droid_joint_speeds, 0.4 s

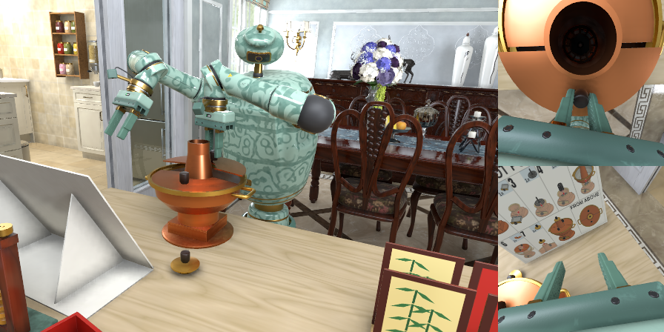R joints 129 20 -104 92 -125 87 -132, 634 -66 1042, 57 1 -82, 1 -100 0, 55. L joints 109 34 -77 115 146 -128 132, 440 117 993, 0 -1 -100, 6 -100 1, 23. Torso joints 223. Base. Camera 1098 810 1234, -73 -62 -28, -66 75 5

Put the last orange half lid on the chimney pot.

[0.00, 0.00, 0.00, 0.00, 0.00, 0.00, 0.00, 0.50, -0.11, -0.02, -0.01, -0.03, -0.14, 0.03, -0.04, 0.89, 0.000, 0.000, 0.000, 0.000]
